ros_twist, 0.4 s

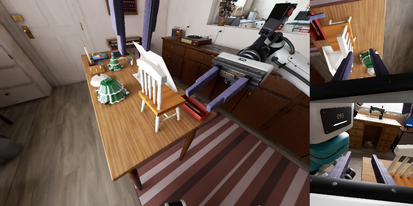R 348 -161 266, -37 85 -36, 92 40 0, 60. L 421 -3 381, 32 13 -94, -40 92 -1, 48. Base. Head -8 42. Camera 153 -11 442, 74 -10 -67, -14 -99 0

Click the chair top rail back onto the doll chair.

right_twist: {linear: {x: 0.000, y: 0.000, z: 0.000}, angular: {x: 0.00, y: 0.00, z: 0.00}}
right_gripper: {position: 0.060}
left_twist: {linear: {x: -0.005, y: 0.005, z: 0.002}, angular: {x: 0.00, y: 0.00, z: 0.00}}
left_gripper: {position: 0.048}
cmd_vel: {linear: {x: 0.000, y: 0.000}, angular: {z: 0.000}}
head: {pan: 0.00, tilt: 0.00}
